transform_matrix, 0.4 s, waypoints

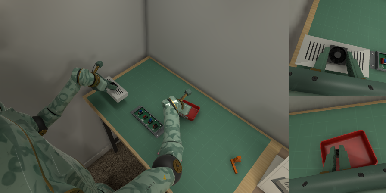R 690 -139 45, 70 -1 -71, -1 -100 1, 9. L 530 225 105, 65 -12 -75, -16 -99 1, 39. Base. Camera 126 -344 832, 48 40 -78, 61 -79 -3
right matrix: 0.712 -0.006 0.702 0.690 0.000 -1.000 -0.008 -0.139 0.702 0.005 -0.712 0.045; gripper: 0.009
left matrix: 0.744 -0.164 0.647 0.530 -0.116 -0.986 -0.116 0.225 0.658 0.012 -0.753 0.105; gripper: 0.039
base: 0.000 0.000 0.000

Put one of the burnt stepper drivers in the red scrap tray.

right matrix: 0.712 -0.006 0.702 0.689 -0.001 -1.000 -0.007 -0.139 0.702 0.005 -0.712 0.034; gripper: 0.026
left matrix: 0.743 -0.165 0.649 0.530 -0.117 -0.986 -0.118 0.225 0.659 0.012 -0.752 0.105; gripper: 0.029
